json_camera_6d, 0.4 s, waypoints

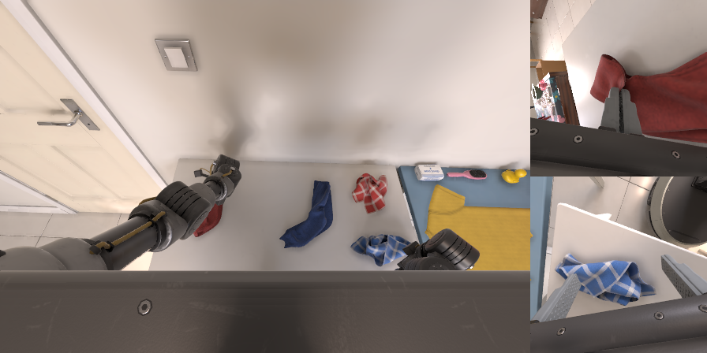R 421 271 705, 0 50 87, -86 44 -25, 110. L -227 140 860, -45 83 33, 44 -11 89, 2. Base. Head 0 60. Camera 1609, 0 -50 -87
{"right": {"position": [0.421, 0.271, 0.705], "rotation": [0.511, 0.744, -0.429, -0.859, 0.444, -0.254], "gripper": 0.110}, "left": {"position": [-0.227, 0.140, 0.860], "rotation": [-0.772, -0.552, 0.316, 0.445, -0.112, 0.889], "gripper": 0.002}, "base": [0.000, 0.000, 0.000], "head": [0.000, 1.046]}

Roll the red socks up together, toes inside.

{"right": {"position": [0.421, 0.271, 0.706], "rotation": [0.511, 0.745, -0.429, -0.859, 0.444, -0.254], "gripper": 0.110}, "left": {"position": [-0.228, 0.142, 0.860], "rotation": [-0.746, -0.576, 0.334, 0.492, -0.140, 0.859], "gripper": 0.001}, "base": [0.000, 0.000, 0.000], "head": [0.000, 1.046]}
